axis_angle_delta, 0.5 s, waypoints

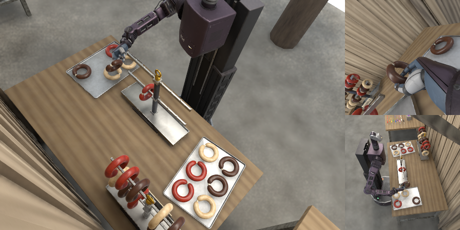R 364 -205 157, 23 97 -4, 94 -24 -25, 9, tips 14 25 104, 13 56 105, 6 38 53, -8 36 47, -18 35 43. Base. Camera 693 633 1158, -35 -37 -86, -85 52 12

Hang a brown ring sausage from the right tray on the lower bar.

position: -4.2 4.1 1.4; rotation: 0.95 -0.04 0.30 24.2; gripper: 0.0; thumb: 0.1 1.8 -0.6; index: 0.2 -1.8 -0.6; middle: 0.0 0.0 0.0; ring: 0.0 -0.1 0.0; little: 0.0 -0.1 0.1
base: 0.0 0.0 0.0
